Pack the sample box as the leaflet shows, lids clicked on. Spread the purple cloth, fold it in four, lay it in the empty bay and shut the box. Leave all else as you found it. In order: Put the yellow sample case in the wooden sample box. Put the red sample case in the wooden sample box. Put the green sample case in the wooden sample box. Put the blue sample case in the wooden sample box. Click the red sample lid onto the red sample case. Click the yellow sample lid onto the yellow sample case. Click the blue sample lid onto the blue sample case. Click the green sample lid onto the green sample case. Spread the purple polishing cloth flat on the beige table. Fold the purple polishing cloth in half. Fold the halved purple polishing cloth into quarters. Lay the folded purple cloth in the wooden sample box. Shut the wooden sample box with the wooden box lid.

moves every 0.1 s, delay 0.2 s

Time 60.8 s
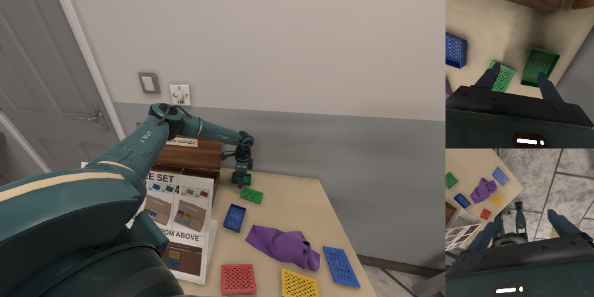C533 R593525259501600500577499436110e603487187 L523626379500600500519500598078e463540346 E540533

L503499514
hold
L500501501
L500502500
hold
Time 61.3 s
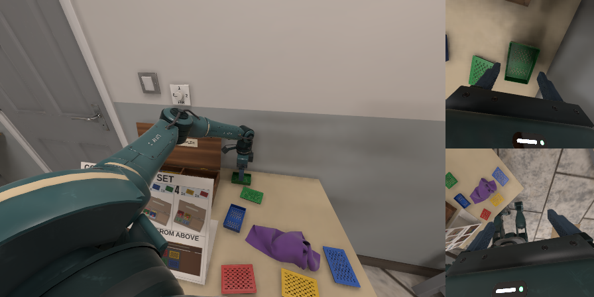C533 R593525259501600500577499436110e602487186 L524626386500600500519500598078e467543346 E540533

hold
hold
L500509501
L501519501
L501521500
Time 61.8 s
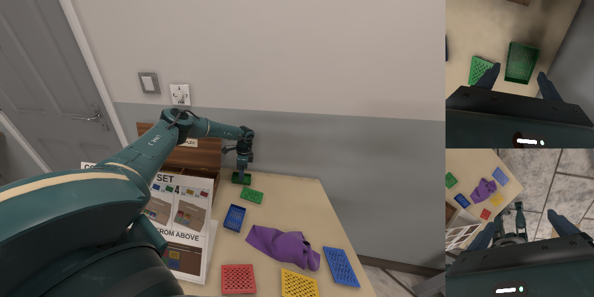C533 R593525259501600500577499436110e603487187 L524628387500600500519500598078e468544346 E540533

L500516500
L499508500
hold
L501500500
hold
